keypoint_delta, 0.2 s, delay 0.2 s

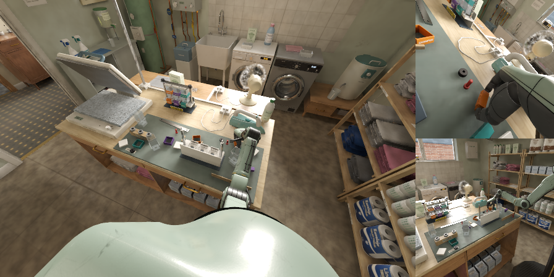R 198 799 608, 0 100 0, -7 0 100, 22, tips 20 27 148, 20 84 150, 8 53 86, -14 49 76. Base. Camera 842, 0 78 63, 100 0 0

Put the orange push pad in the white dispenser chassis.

R500485500499500516501500486t503530491i504469490m500500494r500501495 B500500500
